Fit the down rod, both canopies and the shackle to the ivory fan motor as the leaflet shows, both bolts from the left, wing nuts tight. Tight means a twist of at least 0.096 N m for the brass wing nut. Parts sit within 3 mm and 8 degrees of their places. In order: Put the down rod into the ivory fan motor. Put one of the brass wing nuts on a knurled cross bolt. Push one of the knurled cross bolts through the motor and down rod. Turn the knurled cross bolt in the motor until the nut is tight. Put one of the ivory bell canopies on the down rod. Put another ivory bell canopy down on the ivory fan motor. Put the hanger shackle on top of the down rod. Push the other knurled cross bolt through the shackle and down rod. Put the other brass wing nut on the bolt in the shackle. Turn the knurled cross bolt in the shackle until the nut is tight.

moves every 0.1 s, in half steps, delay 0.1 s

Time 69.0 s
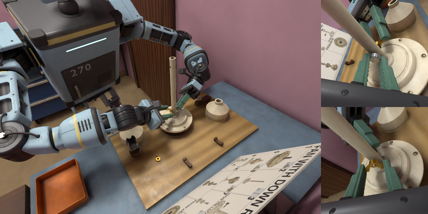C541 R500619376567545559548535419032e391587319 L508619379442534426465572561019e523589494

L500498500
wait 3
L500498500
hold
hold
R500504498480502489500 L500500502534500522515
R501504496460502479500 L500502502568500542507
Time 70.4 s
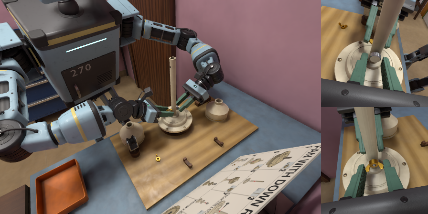C541 R500619376579549537549484414032e390584317 L508619380422548460450491586026e528581478

R502500498455500473500 L497498503580500545488
R500500500483500492500 L498500502528500514500
R500502502522500513500e506474491 L500502498462500477500
R500502502543500526500 L503502497424500456500
R500502502547500529500 L503500497415500450500e503504589
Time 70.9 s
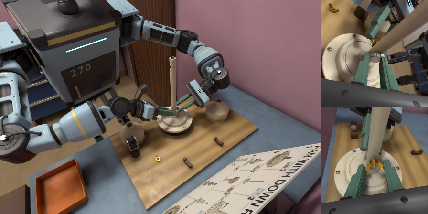C541 R501619376582547532548472417032e389589319 L508619381417546469452468582019e528581467

R500502502545502529500 L503500497417500451492
R500502500543502526500e507486497 L503500497422500454500
R500502500543502526500 L503498497422502456500
R500502500547504527500 L503496497418500453500
R500502498527504516500 L502498498455500473514
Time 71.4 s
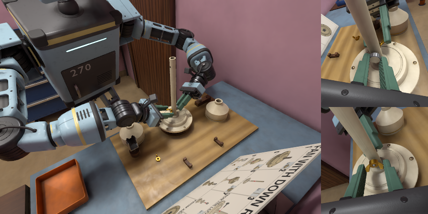C541 R500619376570548553550521416032e391581317 L508619380437541434457552574019e526585488

R502504498489504495500 L500500502520500513507e509484486
R503504497462502479500e504466491 L500502502565500539500
R500502498454498475500e497496497 L500502502578500544500
R500502498456498476500 L499502504578502544500
R500502498454500475500 L497502503582502547500
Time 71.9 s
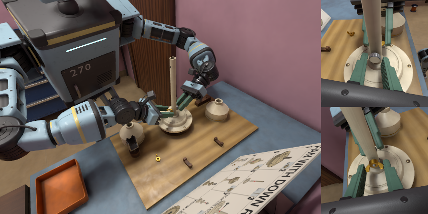C541 R501619376575550544550500414032e391581317 L508619380429547448450519585026e527582484

R500502498453500473500 L497498503583500549500
R502502498451500473500 L497498503586500548500
R502500498464502480500 L500500502564500535488
R500502500498500500500 L500500500502500500500
R500502500532500520500 L500502498444500467500e508496563
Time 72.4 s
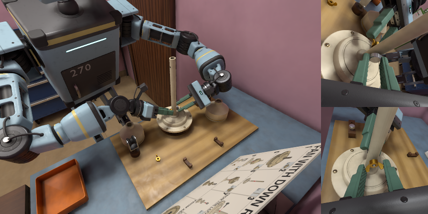C541 R501619375585545526545459421032e388592320 L508619381411541478457447573019e527581463

R500504502547500529500 L503502497417500451500
R500504502549502529500 L503500497413500450500
R500502500545502529500 L503500497416500453492
R500502500545502529500e506494499 L503500495418502453500e487520575
R500502500545504529500 L503498495417500451500
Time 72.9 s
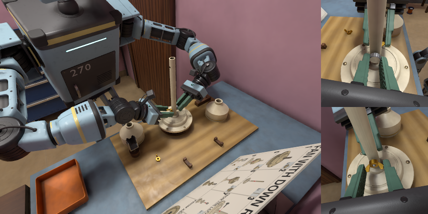C541 R500619376573550547551506414032e391581317 L508619380431546444451527583019e528583483

R500502500542504524500 L503498497428500457515
R500504498507502504500 L502498500486500491507
R501504496473502484500 L500500502547500527500
R500504498456500476500 L500500502574500543500
R500504498456498476500 L498504502576500544500
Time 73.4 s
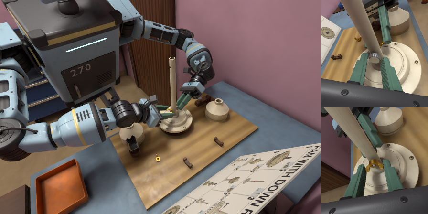C541 R500619376572548549549514414032e391583317 L508619380434544438454542578026e526585489

R500502498456498476500e490538510 L499502504578500544500e513474423
R500502498452500475500 L497500503584500547500
R500502498451502473500 L497498503585500550500
R500502498453500473500 L497498503584502547488
R500502498480500489500 L500500500535502518500
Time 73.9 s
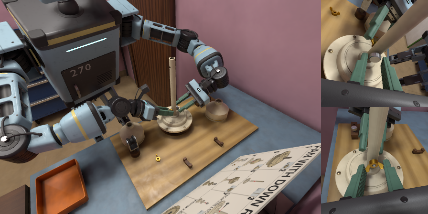C541 R501619376584546529547466419032e388591320 L508619381414544474454457578026e528580468

R500502500518500512500e506478491 L500502498466500480500
R500504502541500526500 L501502496424498456500
R500504502547500529500 L501500496415500450500e504504593
R500504502547502529500 L501500496415500450492
R500502500547502529500e509486498 L503498495416500453500
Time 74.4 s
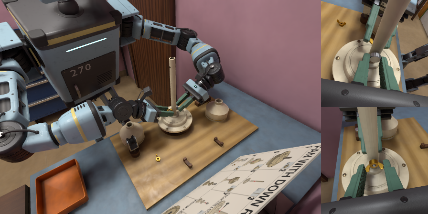C541 R500619376577549541551491414032e390586318 L508619380425549455449503586019e528581476

R500504500547502529500 L503498497416502453500
R500502500547502529500 L501496496416500453500
R500502500536504522500 L502496498438500464500
L500498500471500483500e492510519
R500502498503502503500 L500498500
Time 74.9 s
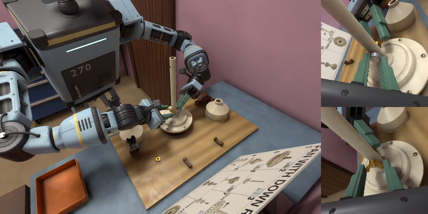C541 R500619376567546558547534419032e391587319 L509619379442534426465571561019e524589494

L500498500
hold
L500498500500500502515
R500504498487502493500 L500500500522500513507
R500504498467502482500 L498504502556502533500
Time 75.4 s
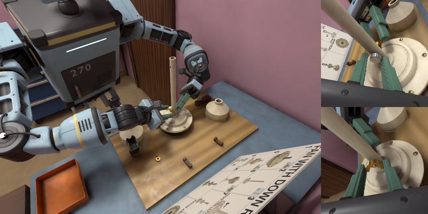C541 R500619376567546558547534419032e391587319 L509618379442534426464571561032e524588494

R500504498456500476500e500472490 L498504502578502546500
R500504498452498475500 L500504502584500547500
R500502498452498475500 L499502504584500547500
R500502498451500473500 L497502503584500547500
R500502498451500473500 L497500503586500548500
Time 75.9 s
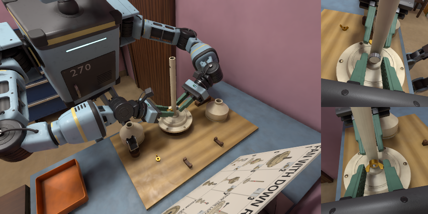C541 R501619376578549538550488414032e390584318 L508619380423548458450496587026e528581479

R500502498451500473500 L497498503586500548500e494490406
R500502498472500486500 L498498502547500527488
R500502500510500508500 L500500498480500487500
R498502500538500523500e510458484 L502502500431500460500
R498504502547500529500 L502502498415500450500
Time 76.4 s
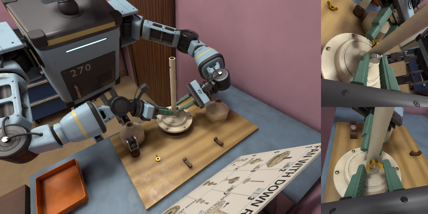C541 R501619376583547531548469418032e389591320 L508619380415545472453463580019e528580465

R498504502547502529500 L505502497415500450500
R500504500545502529500e509478496 L505500495416500453492
R500504500545502529500e503506505 L505500495418500453500
R500504500547502529500 L505498495417500451500
R500502500534502520500 L505498497440500464514
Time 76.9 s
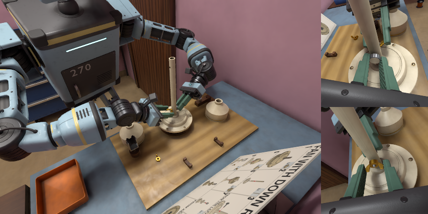C541 R500619376570549552550519415032e391583317 L508619380436542436456548576019e527584487

R500504500496502499500 L502500500506500501507
R500504498465502482500 L500502502560500534500e520466455
R500504498454500475500 L500500502578500544500
R500504498454498475500 L499502504580500547500
R500504498452498475500 L497502503582500547500
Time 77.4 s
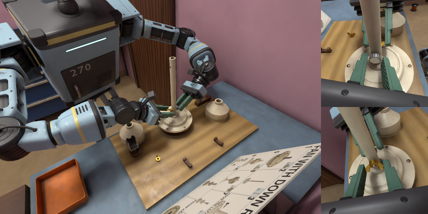C541 R501619376575549544550502413032e391581317 L508619380429547447451521585026e527582484

R500504498451500473500 L497500503584500547500
R500504498451500473500 L497500503586500548500e499486405
R500502498460500479500 L498498502569500540488
R500502498494500499500e502498498 L500498498509500504500
R500504500531500519500e509464488 L502502498448500468500
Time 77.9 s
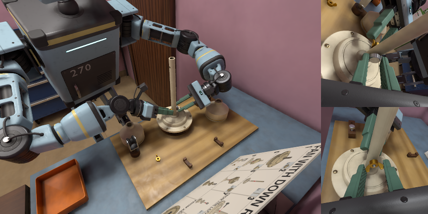C541 R501619376586545525545459421032e388592320 L508619381411540478458446573019e528579462

R500504502547500529500 L502504498416500453500
R500504502547500529500 L503502497415502450500
R500504500545502527500 L503502497418500453492
R500504500543502526500e506490499 L503500495422500454500
R500504500543502528500e498530510 L503498497420500453500
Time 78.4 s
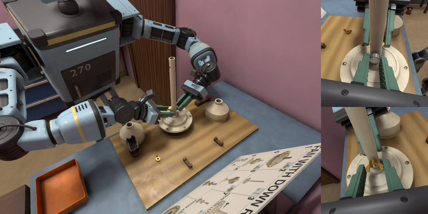C541 R501619376574549546550505414032e391580317 L508619380430546445451525583019e528582482

R500504502543502526500 L503498497422500454515
R500504502516502510500 L502500498473500484507
R500504498478502489500e501488494 L500502502538500523500
R500504498456500478500 L500500502574500543500
R500504498452498475500 L497504503584502547500e521466427
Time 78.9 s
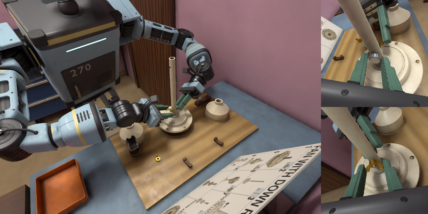C541 R501619376572549550549516414032e391584318 L508619380435543437455545577026e526585490

R500504498453498473500 L499502504584502547500
R500504498453500473500 L499500504584500547500
R500504498451500473500 L497500503586500548500
R500502498452500475500 L498498502584500547488
R500502498479500491500 L498500500534500520500
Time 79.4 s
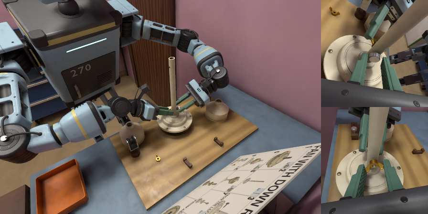C541 R501619376584546529546466418032e389590319 L508619381414544474455457578023e528580468

R500504498518500512500e506474491 L498500498468500480500e506494536
R500504500539498525500 L501502496426500457500
R500504502547500529500 L501502496415502450492
R500504502547502529500 L501500496414502452500
R500504500545502527500e509482498 L501500496420500455500
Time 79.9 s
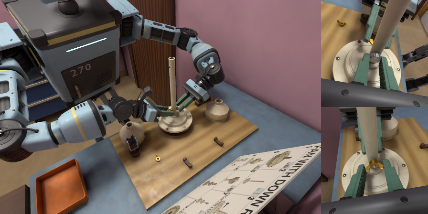C541 R501619376577549540550492414032e390584318 L508619380425549455450503586019e529580476

R500504500545502529500e503508505 L501498494420500455500
R500504500547502529500 L501498496418502453500
R500504502538502523500 L501496496435500461500
L500498498468500480500
hold
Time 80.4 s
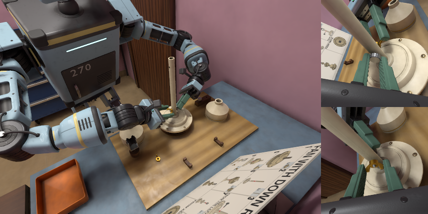C541 R501618376567546558547535419032e391586319 L508619379442534426464571560019e524588494

R500504500
hold
L500500498500500500515
L500500500500500500507
Le502496500
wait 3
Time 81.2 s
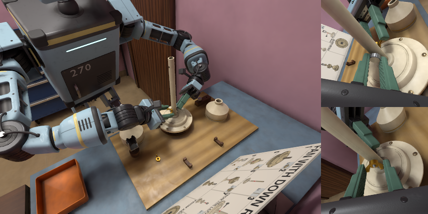C541 R501618376567546558546535419032e391586319 L508619379442534426465572560019e524588494

hold
hold
R500504500489500495500 L500502500518500512500
R500504498471498483500 L500502500552500532500
R500504498456498476500e507456487 L500502502574500543500
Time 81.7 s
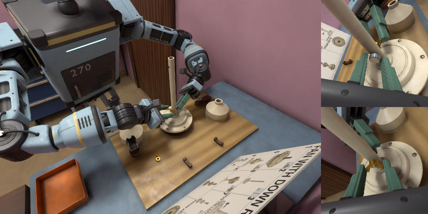C541 R501619376569547555547529417032e391585318 L508619379439537429461563567026e524588493

R500502500454498475500 L500502502578500544500
R500502500456498476500e490526506 L499502504578500544500e516470428
R500502500454498475500 L497502503580500545500
R500502498453500473500 L497500503584500547500
R500502498451500473500 L497500503585500550500
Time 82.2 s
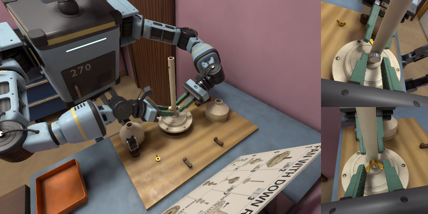C541 R501619376580549536549481415032e390586318 L508619380420548462450484585026e529580476

R500500498456500476500 L500498502567502538474
R500500498474500486500 L500498500509502504500
L500500498457500474500
L500502498433498462500e510498576
L500502498429500459500
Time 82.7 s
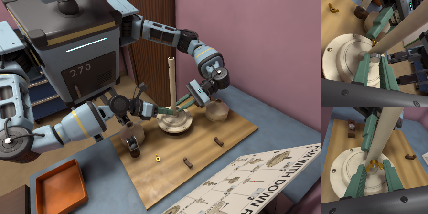C541 R501619376586544524545454423032e388594321 L508619380417546470452467581018e528580467

L501500496429500459500
L501500496431500460500
L501498496429502459500
L501498496429502459500
L500496498431500460500e482526553
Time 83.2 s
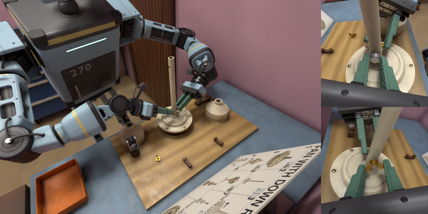C541 R501619376587544524545454423032e388594321 L508619380434544439453539579019e527583486

L502496498440500464515
L502498498466500478507
hold
hold
hold
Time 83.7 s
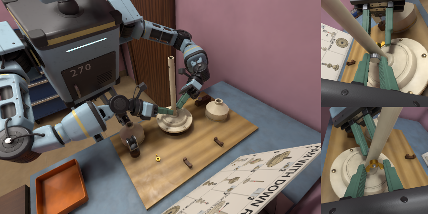C541 R501619376587544524545454423032e388594321 L508619379442534425464572560018e524588495

hold
R500502500498500500500 L498502500509502506500
L498502502541502526500
L497504503570502542500
L500502502584500547500
